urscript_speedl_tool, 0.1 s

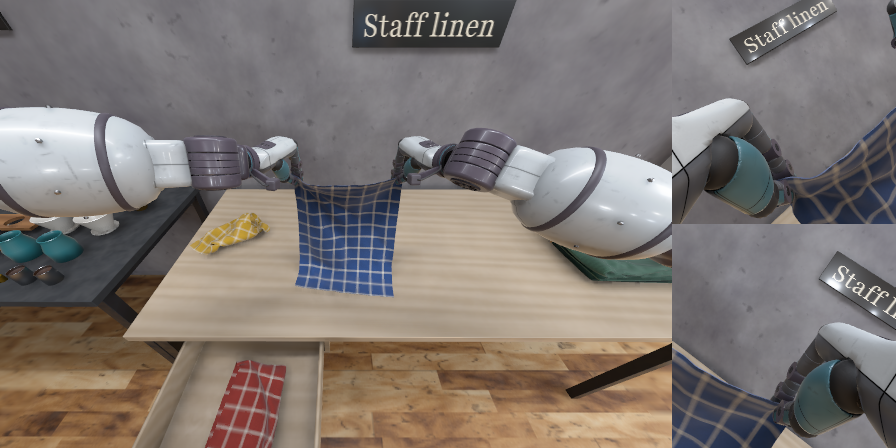R 173 299 554, -10 87 48, -18 -49 85, 0, tips 21 53 153, 31 64 155, 5 55 151. L -110 298 553, 19 85 48, -32 52 -79, 0, tips 19 -49 153, 30 -60 154, 11 -62 154. Base. Head 0 40. Camera 1457, 0 64 76, 100 0 0

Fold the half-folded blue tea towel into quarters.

speedl(in_tool([-0.015, 0.043, 0.123, 0.00, 0.00, 0.00]), a=5) # right
rq_move(254) # right
set_thumb([0.000, 0.000, 0.000]) # right
set_index([0.000, 0.000, 0.000]) # right
set_middle([0.000, 0.000, 0.000]) # right
speedl(in_tool([-0.037, -0.038, 0.126, 0.00, 0.00, 0.00]), a=5) # left
rq_move(254) # left
set_thumb([0.000, 0.000, 0.000]) # left
set_index([0.000, 0.000, 0.000]) # left
set_middle([0.000, 0.000, 0.000]) # left
set_base([0.000, 0.000, 0.00])
set_head([0.00, 0.00])
